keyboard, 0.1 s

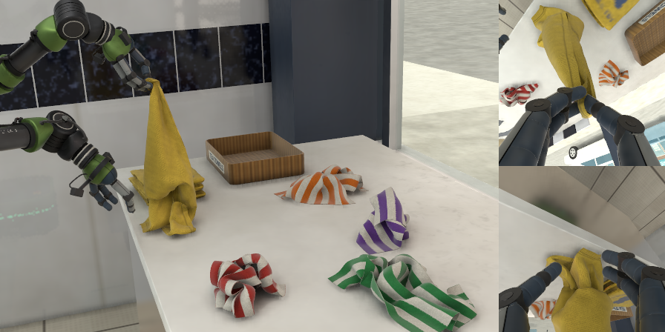R -342 541 1437, 26 89 37, -81 -1 59, 50, tips 0 -34 146, 12 33 147, -12 33 147. L -273 272 1574, 52 85 3, 42 -29 86, 0, tips 0 7 146, 12 -3 147, -12 -6 148. Base. Camera 644, -2 30 95, 100 5 0

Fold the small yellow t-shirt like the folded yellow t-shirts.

R> a4 r1 w6 e3 l1 x1
